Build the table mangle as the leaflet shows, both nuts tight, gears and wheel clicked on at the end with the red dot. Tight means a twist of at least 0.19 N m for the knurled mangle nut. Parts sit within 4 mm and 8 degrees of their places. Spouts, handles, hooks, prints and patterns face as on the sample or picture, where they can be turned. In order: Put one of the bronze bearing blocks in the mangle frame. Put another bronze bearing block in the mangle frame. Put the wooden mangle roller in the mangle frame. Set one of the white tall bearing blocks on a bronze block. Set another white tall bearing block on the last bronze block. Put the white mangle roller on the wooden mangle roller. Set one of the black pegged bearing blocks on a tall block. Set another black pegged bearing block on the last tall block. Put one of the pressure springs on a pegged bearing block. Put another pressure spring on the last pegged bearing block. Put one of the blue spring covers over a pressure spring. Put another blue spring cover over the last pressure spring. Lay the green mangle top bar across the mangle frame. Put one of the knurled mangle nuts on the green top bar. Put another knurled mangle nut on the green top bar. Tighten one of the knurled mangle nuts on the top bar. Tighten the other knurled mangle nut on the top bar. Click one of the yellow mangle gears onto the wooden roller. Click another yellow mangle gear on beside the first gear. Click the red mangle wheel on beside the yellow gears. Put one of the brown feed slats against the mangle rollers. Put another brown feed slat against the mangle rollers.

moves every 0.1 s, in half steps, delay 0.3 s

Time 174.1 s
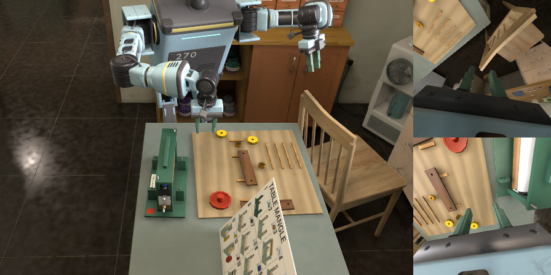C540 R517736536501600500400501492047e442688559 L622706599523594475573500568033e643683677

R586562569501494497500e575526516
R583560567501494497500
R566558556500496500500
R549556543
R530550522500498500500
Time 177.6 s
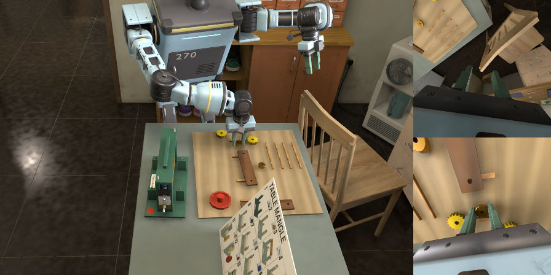C540 R550773563501600500401501485027e473707567 L621708597523594476570501571047e643683674

R417444482497442507500 L437568419497442518500
R415454483495440508500 L436566417497440518500
R417460482495440508500 L437566419499440517500e458520411
R417460482495438508500 L437568419499440517500
R414458482495438508500 L437568419499440514500
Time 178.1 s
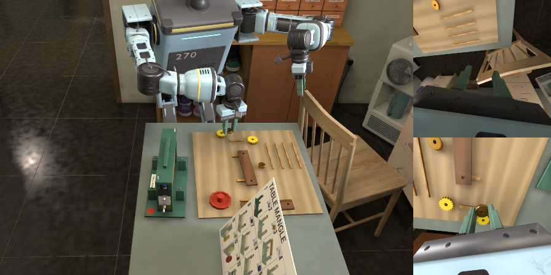C540 R537755560499600497412497452027e460696561 L607723579518597484529510595047e638687651

R417458482495438508500 L440566420499440514500
R417458482496438509500 L440566420501440513500
R417460482496440509500 L440566420503440512500
R417458482496440509500 L437566419503438512500
R415458483497438511500 L439566422502440511500
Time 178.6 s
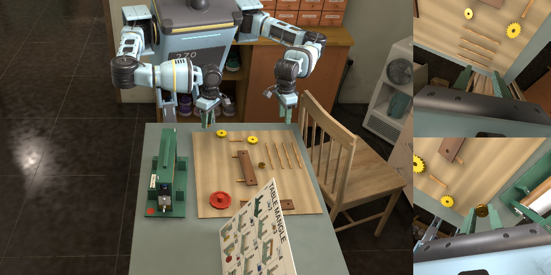C540 R514744555496599489453489413027e439688559 L589742557510599493472510596047e624695628

R415458483498438513500e420474523 L448564433502450508500
R417460482497440514500e425474527 L462560448501462506500
R419458481497440514500 L479552469500478504500
R417458482497438514500 L492544484499490503500
R417458482498440515500 L499532494498496501500
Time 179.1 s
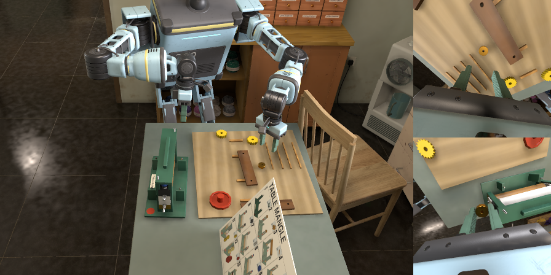C540 R491732551495598483509483402027e416682563 L573760537502600500426502568047e600703609

R417458482496440516500 L502520499
R417458482496440516500 L500510500
R417458482497440518500 L500506500
R417458482497440518500
R419460481496440516500
